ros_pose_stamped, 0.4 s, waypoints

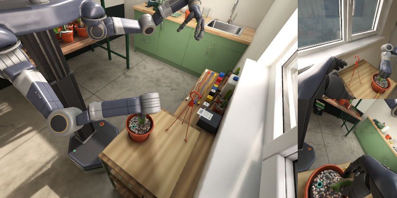R 509 31 208, 2 3 -100, -64 77 1, 16, tips 15 23 125, 22 57 126, 3 53 125, -12 48 122, -27 49 110. L 532 409 495, -16 -61 -78, -92 37 -10, 96, tips 15 12 123, 21 -106 124, 4 -106 125, -13 -107 122, -28 -104 102. Base. Camera 717 -338 769, -29 62 -73, 86 51 9
right_pose: {position: {x: 0.5094, y: 0.0305, z: 0.2078}, orientation: {x: -0.339, y: 0.941, z: 0.011, w: 0.016}}
right_gripper: {position: 0.0164}
right_thumb: {thumb_x: 0.0155, thumb_y: 0.0233, thumb_z: 0.1246}
right_index: {index_x: 0.0221, index_y: 0.0566, index_z: 0.1260}
right_middle: {middle_x: 0.0026, middle_y: 0.0530, middle_z: 0.1252}
right_ring: {ring_x: -0.0123, ring_y: 0.0476, ring_z: 0.1218}
right_little: {little_x: -0.0271, little_y: 0.0494, little_z: 0.1095}
left_pose: {position: {x: 0.5318, y: 0.4086, z: 0.4951}, orientation: {x: 0.516, y: -0.789, z: 0.226, w: 0.246}}
left_gripper: {position: 0.0960}
left_thumb: {thumb_x: 0.0151, thumb_y: 0.0120, thumb_z: 0.1231}
left_index: {index_x: 0.0211, index_y: -0.1057, index_z: 0.1242}
left_middle: {middle_x: 0.0040, middle_y: -0.1062, middle_z: 0.1253}
left_ring: {ring_x: -0.0125, ring_y: -0.1069, ring_z: 0.1215}
left_little: {little_x: -0.0281, little_y: -0.1044, little_z: 0.1022}
base: {forward: 0.0000, left: 0.0000, turn_left: 0.000}

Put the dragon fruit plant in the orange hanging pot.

right_pose: {position: {x: 0.5052, y: 0.0316, z: 0.2155}, orientation: {x: -0.339, y: 0.941, z: 0.011, w: 0.017}}
right_gripper: {position: 0.0016}
right_thumb: {thumb_x: 0.0149, thumb_y: 0.0423, thumb_z: 0.1197}
right_index: {index_x: 0.0206, index_y: 0.0454, index_z: 0.1222}
right_middle: {middle_x: 0.0043, middle_y: 0.0439, middle_z: 0.1201}
right_ring: {ring_x: -0.0123, ring_y: 0.0473, ring_z: 0.1218}
right_little: {little_x: -0.0272, little_y: 0.0494, little_z: 0.1095}
left_pose: {position: {x: 0.5312, y: 0.4084, z: 0.4958}, orientation: {x: 0.516, y: -0.789, z: 0.226, w: 0.246}}
base: {forward: 0.0000, left: 0.0001, turn_left: 0.000}
